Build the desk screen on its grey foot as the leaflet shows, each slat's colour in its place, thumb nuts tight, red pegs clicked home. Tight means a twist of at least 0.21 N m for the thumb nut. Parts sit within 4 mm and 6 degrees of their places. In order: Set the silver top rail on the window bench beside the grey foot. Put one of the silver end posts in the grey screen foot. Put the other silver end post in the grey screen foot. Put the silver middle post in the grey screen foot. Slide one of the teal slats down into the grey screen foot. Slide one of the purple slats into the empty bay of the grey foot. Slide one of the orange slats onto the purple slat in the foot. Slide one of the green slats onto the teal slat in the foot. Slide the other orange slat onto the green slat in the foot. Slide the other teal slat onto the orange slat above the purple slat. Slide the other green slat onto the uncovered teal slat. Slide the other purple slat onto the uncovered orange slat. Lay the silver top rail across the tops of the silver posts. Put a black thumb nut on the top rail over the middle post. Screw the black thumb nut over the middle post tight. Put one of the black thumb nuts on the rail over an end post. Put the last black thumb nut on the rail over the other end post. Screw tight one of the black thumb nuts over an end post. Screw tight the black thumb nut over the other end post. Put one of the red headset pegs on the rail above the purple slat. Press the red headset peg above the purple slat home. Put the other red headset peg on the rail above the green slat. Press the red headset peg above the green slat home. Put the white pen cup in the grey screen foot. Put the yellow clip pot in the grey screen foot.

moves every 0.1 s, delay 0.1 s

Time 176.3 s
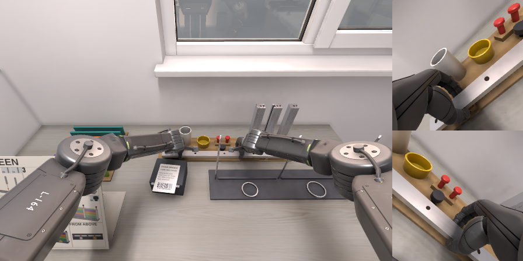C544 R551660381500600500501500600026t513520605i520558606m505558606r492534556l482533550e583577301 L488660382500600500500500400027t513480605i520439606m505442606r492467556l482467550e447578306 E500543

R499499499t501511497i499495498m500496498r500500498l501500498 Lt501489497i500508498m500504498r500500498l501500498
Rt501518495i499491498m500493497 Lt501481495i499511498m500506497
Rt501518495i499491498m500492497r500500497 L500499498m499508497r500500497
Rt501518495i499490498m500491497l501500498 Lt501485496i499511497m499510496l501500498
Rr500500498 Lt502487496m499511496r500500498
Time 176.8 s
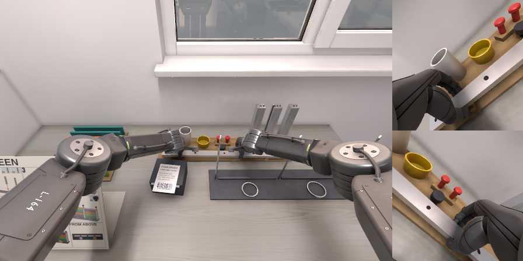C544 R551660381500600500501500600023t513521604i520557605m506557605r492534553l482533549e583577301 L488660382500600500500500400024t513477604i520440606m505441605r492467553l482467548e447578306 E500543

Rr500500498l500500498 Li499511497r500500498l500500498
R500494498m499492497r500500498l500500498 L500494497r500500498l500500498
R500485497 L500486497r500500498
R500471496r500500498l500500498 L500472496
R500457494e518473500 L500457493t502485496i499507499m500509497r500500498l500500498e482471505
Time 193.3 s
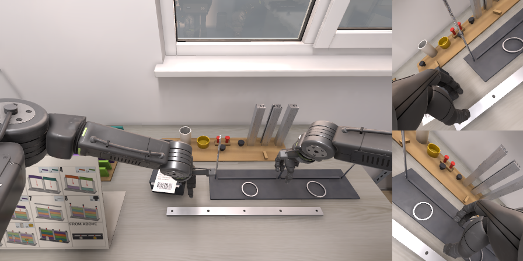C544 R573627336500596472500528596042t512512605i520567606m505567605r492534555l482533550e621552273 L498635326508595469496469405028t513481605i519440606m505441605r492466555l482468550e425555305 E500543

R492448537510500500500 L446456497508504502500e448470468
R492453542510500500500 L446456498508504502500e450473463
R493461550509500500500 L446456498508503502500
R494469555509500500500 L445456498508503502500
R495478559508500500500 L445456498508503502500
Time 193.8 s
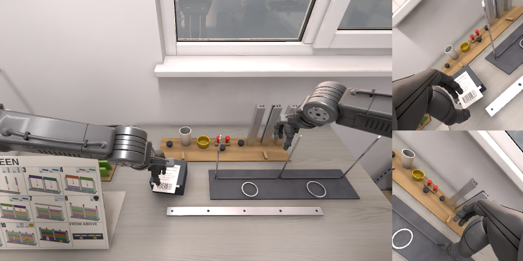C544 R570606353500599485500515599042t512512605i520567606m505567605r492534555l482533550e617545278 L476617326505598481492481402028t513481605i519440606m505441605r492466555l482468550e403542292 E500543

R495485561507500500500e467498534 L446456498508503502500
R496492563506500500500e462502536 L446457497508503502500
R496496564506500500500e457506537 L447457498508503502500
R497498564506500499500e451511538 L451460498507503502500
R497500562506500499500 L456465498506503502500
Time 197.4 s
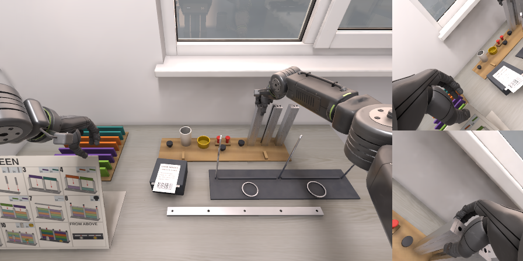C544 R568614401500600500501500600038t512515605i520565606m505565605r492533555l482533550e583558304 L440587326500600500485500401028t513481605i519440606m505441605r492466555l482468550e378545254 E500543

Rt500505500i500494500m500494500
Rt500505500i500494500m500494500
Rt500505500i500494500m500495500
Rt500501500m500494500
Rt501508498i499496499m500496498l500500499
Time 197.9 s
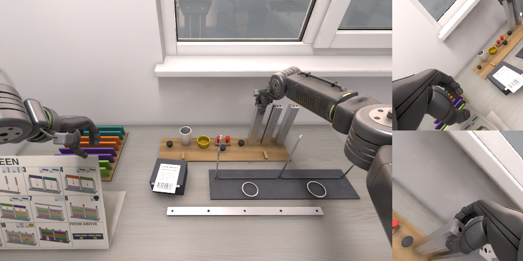C544 R568614401500600500501500600025t512520605i520558606m505558606r492533555l482533550e583558304 L440587326500600500485500401028t513481605i519440606m505441605r492466555l482468550e378545254 E500543

Rt502517495i499493498m500493497r500500498l500500498
Rt503524492i499490497m500491496
Ri499490497r500500497l501500498
Rt502522493i498488497m500489496l501500498
Rr500500498
Rr500500498l500500498
R501495498
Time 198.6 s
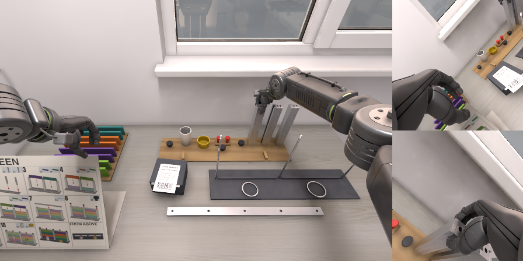C544 R568614401500600500501500600023t513522605i520557606m506557605r492533552l483533547e583558304 L440587326500600500485500401028t513481605i519440606m505441605r492466555l482468550e378545254 E500543

R501487498r500500498l500500498
R500474498
R500461498r500500498l500501498e501480499
R495452492e507473497
R486449482e515467492 L500499498
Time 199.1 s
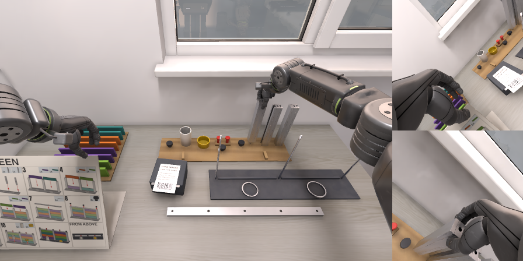C544 R568606400500600500501500600023t513522605i520557606m506557605r492533549l482534544e584555304 L440587326500600500485500401028t513481605i519440606m505441605r492466555l482468550e378545253 E500543

R476450472r500501499l500501499e519465489
R470452465
R467454462
R466456461
R465457461r499501499
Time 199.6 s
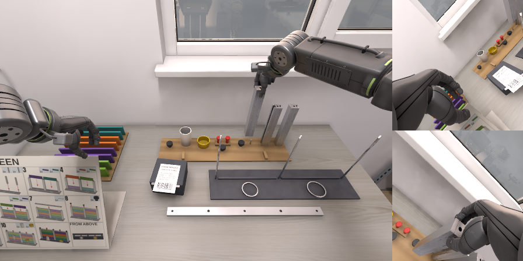C544 R557587389500600501501499600023t513522605i520557606m506557605r492534548l482535543e592541299 L440587326500600500485500401028t513481605i519440606m505441605r492466555l482468550e378545254 E500543

R465457461
R465456461e499472491
R465456461e495471492
R465456461
R465457461e489469491
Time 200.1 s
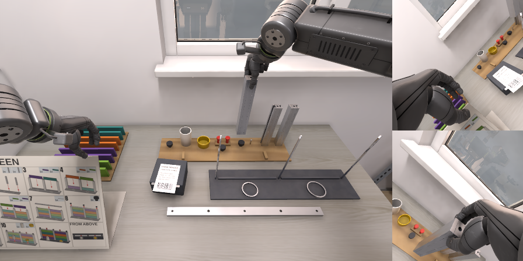C544 R543569374500600501501499600023t513522605i520557606m506557605r491535547l482535543e595529294 L440587326500600500485500401028t513481605i519440606m505441605r492466555l482468550e378545254 E500543

R465456461e484460487
R465456462499500500500e479451482
R467460463e478454481
R470467466e480463483
R478481474e484474486
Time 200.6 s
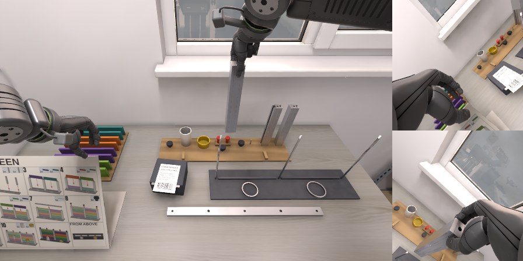C544 R528552359500600501501499600023t513522605i520557606m506557605r491535547l482535543e589513288 L440587326500600500485500401028t513481605i519440606m505441605r492466555l482468550e378545254 E500543

R488497485e489484492
R496507494e495493496
hold
hold
hold
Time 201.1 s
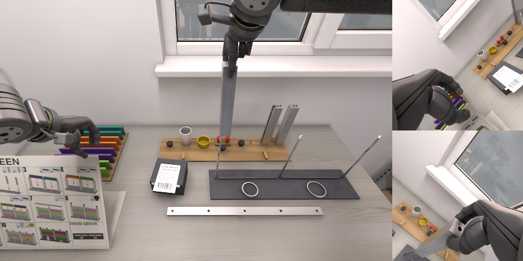C544 R524551354500600500501500600023t513522605i520557606m506557605r491535547l482535543e585506284 L440587326500600500485500401028t513481605i519440606m505441605r492466555l482468550e378545254 E500543

hold
R502500498500500502500
R502502499501500503500
R503504500501500504500
R502504500501500504500
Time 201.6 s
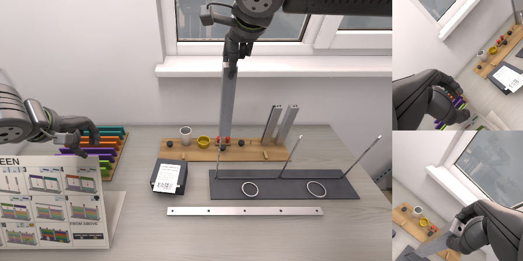C544 R524551354498600500501500600023t513522605i519557606m506557605r491535547l482535543e586506284 L440587326500600500485500401028t513481605i519440606m505441605r492466555l482468550e378545254 E500543

hold
hold
hold
R501502498
R502506499
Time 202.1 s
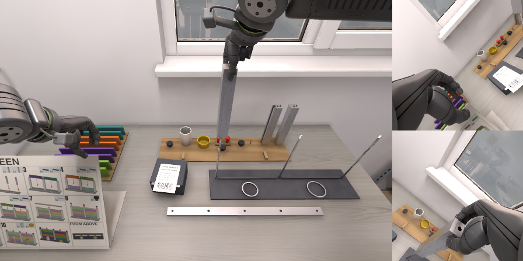C544 R524552354496600501501499600023t513522605i519557606m506557605r491535547l482535543e587507284 L440587326500600500485500401028t513481605i519440606m505441605r492466555l482468550e378545254 E500543

R502508499
R502508499
R502508499
R501509498
R501509498
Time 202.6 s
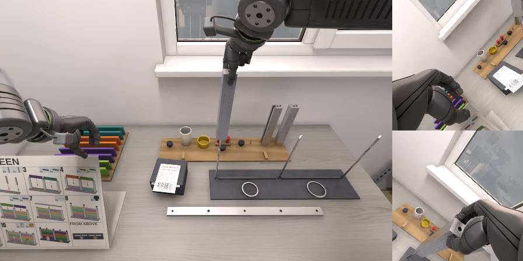C544 R524556354496600501501499600023t513522605i519557606m506557605r491535547l482535543e588508285 L440587326500600500485500401028t513481605i519440606m505441605r492466555l482468550e378545254 E500543

R501509498
hold
R501503499
hold
hold
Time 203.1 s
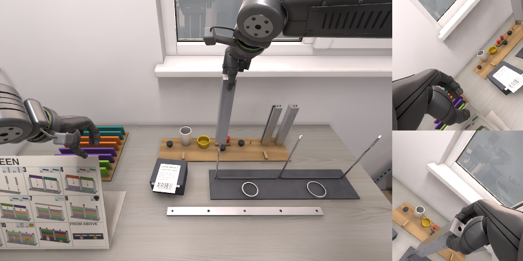C544 R524559354496600501501499600023t513522605i519557606m506557605r491535547l482535543e588509285 L440587326500600500485500401028t513481605i519440606m505441605r492466555l482468550e378545254 E500543

hold
R501507498
R501517498t501522493i500489496m499490496r500501499
R500532498e499508507
R500543499e498511510
R500551499e497514513
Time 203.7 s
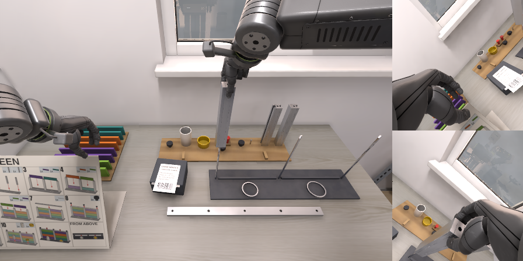C544 R524566354496600501501499600023t511522605i521557605m505557605r491536547l482535543e588511286 L440587326500600500485500401028t513481605i519440606m505441605r492466555l482468550e378545254 E500543

R500554499e497518515
R501555499e496520516
R501556498e495523517
R501556498t504522493i498490497e499531518
R501556498e501537519
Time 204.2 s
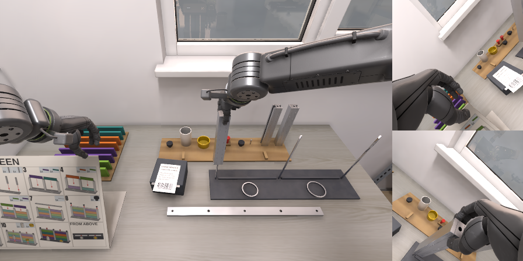C544 R524589354496600501501499600023t511522604i521556605m505558605r491536547l482535543e587518292 L440587326500600500485500401028t513481605i519440606m505441605r492466555l482468550e378545254 E500543

R501552498
R501546499
R501537498
R501529498
R501521498
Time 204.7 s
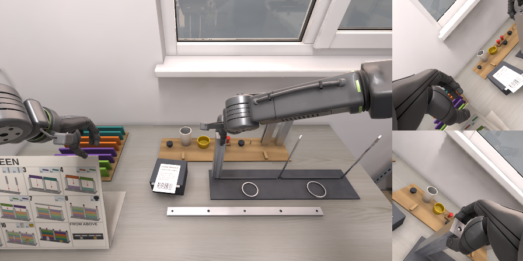C544 R524609354496600501501499600023t512522605i521557605m505557605r491536547l482535543e587531299 L440587326500600500485500401028t513481605i519440606m505441605r492466555l482468550e378545254 E500543

R501515499
Re500511503
R500503499
hold
hold
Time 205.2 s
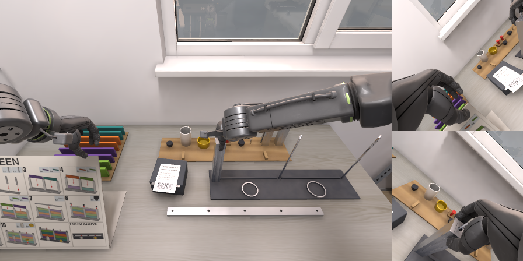C544 R524615354496600501501499600023t512522605i521557605m505557605r491536547l482535543e587536300 L440587326500600500485500401028t513481605i519440606m505441605r492466555l482468550e378545254 E500543

L501499499
hold
hold
hold
R502499499
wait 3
R501500499t503517495i499492498m499492498
R501501499t501506499i500497500m500497500
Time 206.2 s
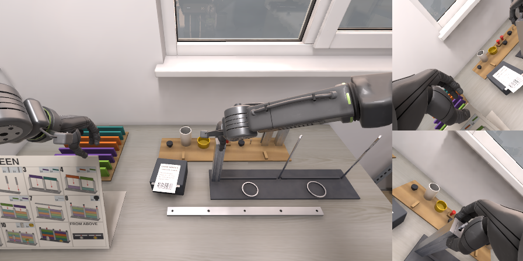C544 R524615354496600501501499600023t512522605i521557605m505557605r491536547l482535543e587536300 L440587326500600500485500401028t513481605i519440606m505441605r492466555l482468550e378545254 E500543

Rt500499500i500501500m500501500
Rt499499500i500501500m500501500
Rt499498500i500502500m500502500
R500499500t500498500i500502500m500502500
R500491499t500494500i500506500m500506500r500499501l500500501
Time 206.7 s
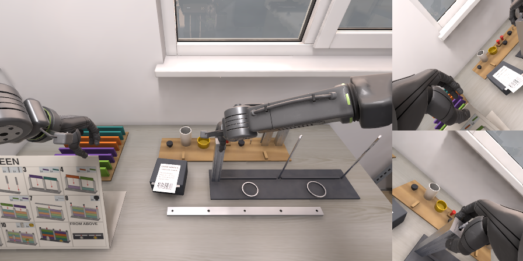C544 R524615354496600501501499600027t512519605i521559606m505559606r491536547l482535543e587536300 L440587326500600500485500401028t513481605i519440606m505441605r492466555l482468550e378545254 E500543

R501481499t500490500i499510500m500509500r500498503l500499503
R502467498t500492500i499508500r500499505l500499502
R505459496l501498504e507477489
R518459488500498500500r500500502l500500503e520476481
R533466479500497499500r500501503e534480472
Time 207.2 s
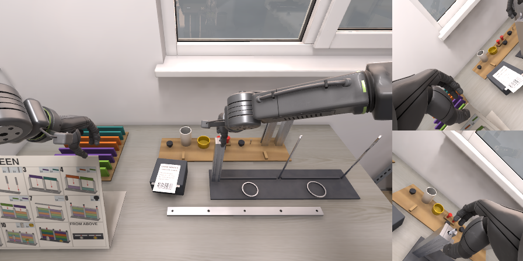C544 R525605354495600501501499600046t512510605i520569606m505568606r491534551l482533546e589532298 L440587326500600500485500401028t513481605i519440606m505441605r492466555l482468550e378545254 E500543

R547474470500495499500l500500501e547490464
R552481466500495498500l500500501e556504459
R550485467499495498500r500500501e553511459
R544488471499496499500l500500501e545513461
R535490478499497499500r500499501
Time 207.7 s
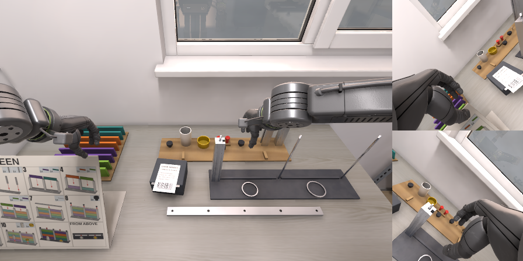C544 R543595342497600501495499600046t512510605i520569606m505569606r492535554l481534549e607528284 L440587327500600500485500401028t513481605i519440606m505441605r492466555l482468550e378545254 E500543

R525493484
R514496490500498499500
Rr500500501
hold
Rr500500501
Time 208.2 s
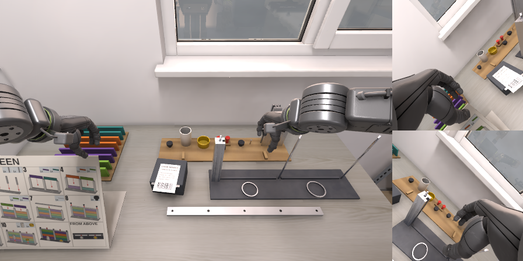C544 R551592337498600501492499600046t512510605i520569606m505569606r492534555l481534549e617531274 L440587327500600500485500401028t513481605i519440606m505441605r492466555l482468550e378545254 E500543

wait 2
Rl501499501 B500499497
B500495490
B501489478
B501483466
B502477455
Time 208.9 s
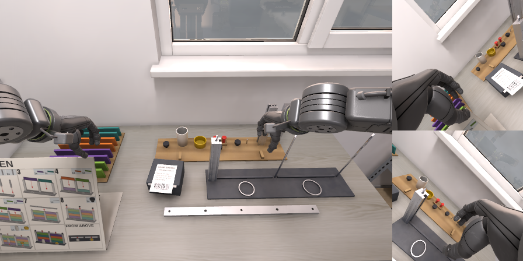C544 R551592337498600501492499600046t512510605i520569606m505569606r492534556l482533550e618531274 L440588327500600500485500401028t513481605i519440606m505441605r492466555l482468550e379545254 E500543

B502472445
B502468436
B501465428
B501462423
B501460419
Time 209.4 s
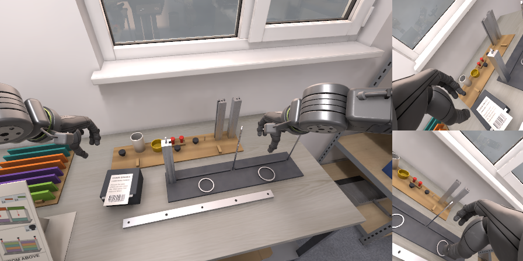C544 R551593337498600501492499600046t512510605i520569606m505569606r492534556l482533550e617531273 L440588326500600500485500401028t513481605i519440606m505441605r492466555l482468550e378545254 E500543

B501459417
B501459417
B501459419
B501461422
B501464427
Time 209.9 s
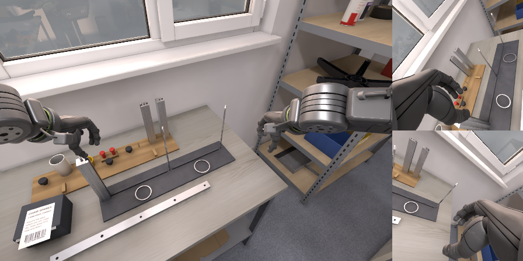C544 R551593337498600501492499600046t512510605i520569606m505569606r492534556l482533550e617531273 L440587326500600500485500401028t513481605i519440606m505441605r492466555l482468550e378545253 E500543

B501467434
B501471442
B501476452
B501482463
B501488475
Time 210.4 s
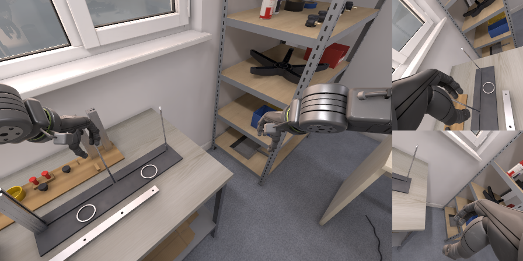C544 R551593337498600501492499600046t512510605i520569606m505569606r492534556l482533550e616531273 L439587326500600500485500401028t513481605i519440606m505441605r492466555l482468550e377545254 E500543

B501494487
hold
hold
hold
hold
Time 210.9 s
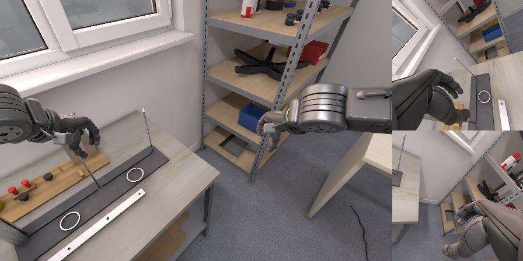C544 R551592337498600501491499600046t512510605i520569606m505569606r492534556l482533550e617531274 L440587327500600500485500401028t513481605i519440606m505441605r492466555l482468550e378545254 E500543

hold
E503500
E522499
E552497
E585496
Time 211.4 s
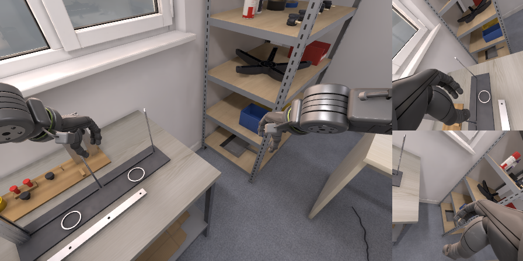C544 R553593336498600501493499600046t512510605i520569606m505569606r492534556l482533550e618531272 L441587328500600500483500401028t513481605i519440606m505441605r492466555l482468550e378545256 E501543

E605495
E605495
E582496
hold
hold
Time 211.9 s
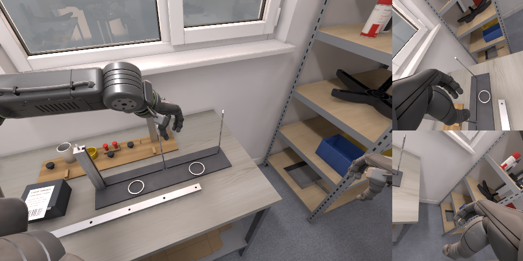C543 R596593303499600502539499592046t512510605i520569606m505569606r492534556l482533550e625532216 L492588345500600500441500420028t513481605i519440606m505441605r492466555l482468550e404545309 E528542

hold
hold
hold
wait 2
L498501508500497500500t500504500i500496500m500495500
L497502518500493500500t500507500i500493500m500492500
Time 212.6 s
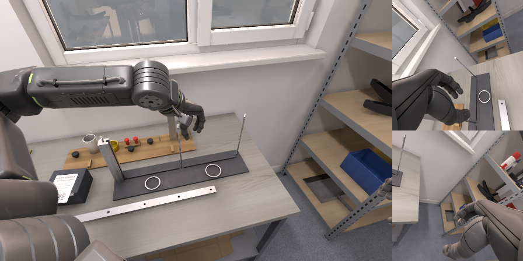C542 R602593295499600502546499589046t512510605i520569606m505569606r492534556l482533550e624532206 L502588345500600500435500424028t513481605i519440606m505441605r492466555l482468550e411545317 E532541

L495505534500488500500
L494506546500484500500
L493508557501480500500
L492509563501477500500
L491509567501476500500e526491517
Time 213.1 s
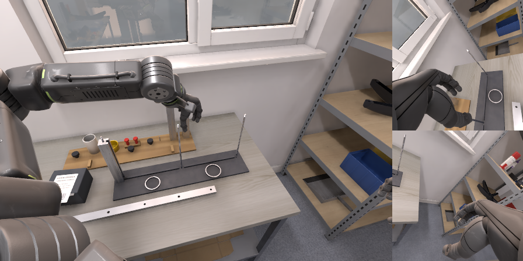C542 R602593295499600502546499589046t512510605i520569606m505569606r492534556l482533550e624532206 L500590360500600499448499414042t513488605i520434606m505433605r492466555l482468550e414544319 E532541

L491510568501476500500e530491518
L491509568501476500500e534492519
L491509568502476500500e538495520
L491509568502475500500
L490509569502475501500
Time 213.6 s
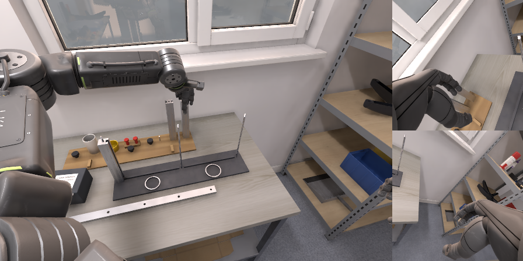C542 R601593295499600502546499589046t512510605i520569606m505569606r492534556l482533550e624532206 L497594388500600499480499402043t513488605i520433606m505433605r492466555l482468550e426541327 E532541

L491509568501475501500
L491510567501476500500
L493515557502479500500
L494521545502484500500
L496523527502490500500
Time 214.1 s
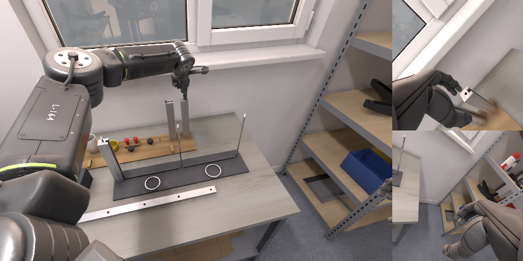C542 R601593295499600502546499589046t512510605i520569606m505569606r492534556l482533550e623532206 L493599416500600498514498401043t513488605i520433606m505433605r492466555l482468550e448544335 E532541

L498521513
L499514503
hold
hold
hold
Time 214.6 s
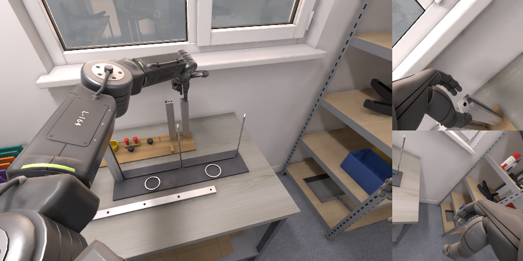C542 R601593295499600502546499589046t512510605i520569606m505569606r492534556l482533550e623532206 L492607424500600500523500403043t513488605i520433606m505433605r492466555l482468550e457551336 E532541

hold
L500504499
L499509499
L499515499
L499517499500499501500
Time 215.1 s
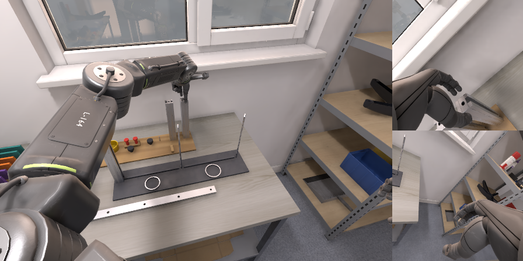C542 R601593295499600502546499589046t512510605i520569606m505569606r492534556l482533550e623532206 L492609424500600500523500403043t513488605i520433606m505433605r492466555l482468550e458552336 E532541

Re500501502 L499516499e509507501
L499513498
L499507498
hold
hold
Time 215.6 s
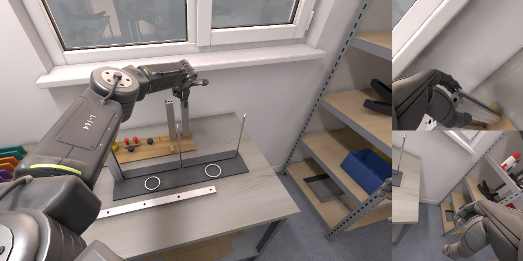C542 R601593295499600502546499589046t512510605i520569606m505569606r492534556l482533550e623532206 L492615424499600500524500403043t513488605i520433606m505433605r492466555l482468550e459554336 E532541

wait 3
Lt500494500i500505500m500505500
L499500498
Lt500494500i500506500m500505500
Lt500495500i500506500m500505500
Lt500496500i500506500m500505500
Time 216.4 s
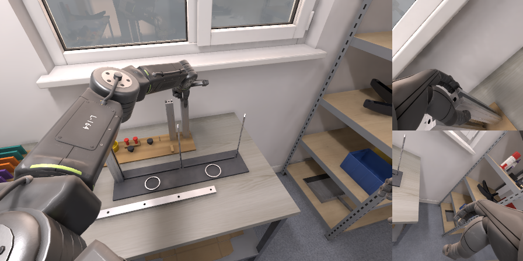C542 R601593295499600502546499589046t512510605i520569606m505569606r492534556l482533550e624532206 L492615424499600500524500403033t513483605i519438606m505437605r492466555l482468550e460554337 E532541

Lt500496500i500506500m500505500
Lt500495500i500502500m500505500
Lt500500499m500506500
Lt500494499i500505499m500502499
Lt501486496i499509497m500505497r500500498l500500498
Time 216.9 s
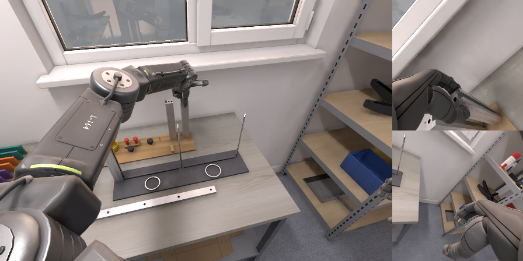C542 R601593295499600502546499589046t512510605i520569606m505569606r492534556l482533550e623532206 L492615424499600500524500403025t513481605i520443606m505443606r492466555l482468550e460554337 E532541

Lt502477493i499512496m500508496
Lt502477493m500509496r500500497
Ll501500498
Lr500500498
Lr500500498l501500498
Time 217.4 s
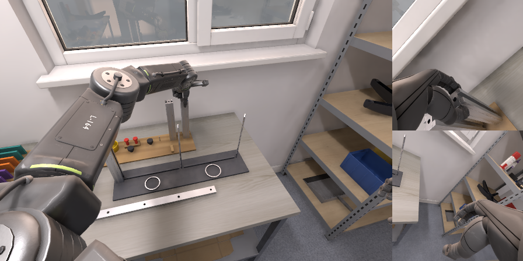C542 R601593295499600502546499589046t512510605i520569606m505569606r492534556l482533550e624532206 L492616424499600500524500403023t512479604i520444605m506444605r492466553l483468548e460554336 E532541

Lr500500498l500500498
hold
L499498498r500500498l500500498
hold
hold
Lt503478493r499499498l500499499
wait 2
L500490498
L500480498
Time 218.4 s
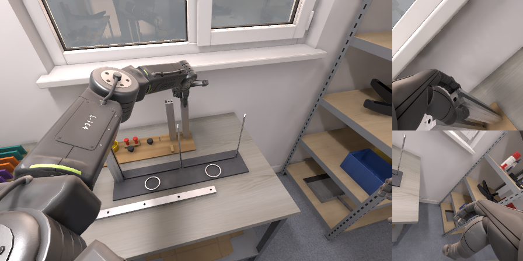C542 R601593295499600502546499589046t512510605i520569606m505569606r492534556l482533550e624532206 L492615424499600500524500403023t513479604i520444605m506444605r491466548l482466544e459554336 E532541

L500465498r500499499l500499499
L502455496500501500500
L513449490500506500500
L526449483500510500500
L537452476500515500500e498473496
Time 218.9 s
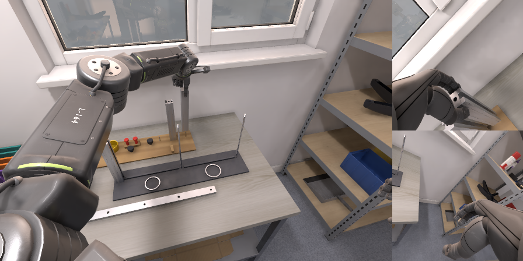C542 R601593295499600502546499589046t512510605i520569606m505569606r492534556l482533550e624532206 L494600422499600500521500402023t513479604i520444605m506444605r492465547l482465543e457548336 E532541

L542454473500516500500e502474496
L544456472500518500500e505476496
L544457472500517500500e509480496
L545457472499518500500e513482496
L545457472499518500500e515483495
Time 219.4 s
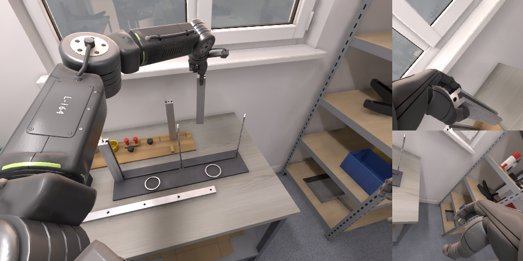C542 R601593295499600502546499589046t512510605i520569606m505569606r492534556l482533550e624532206 L511582412499600501497501400023t513479604i520444605m506444605r492465547l482465543e456537334 E532541

L545457471499518500500e519483496
L544457471500518500500e519484495
L544457472500517500500e523484494
L544457472500518500500e526485493
L544457472500517500500e530485492
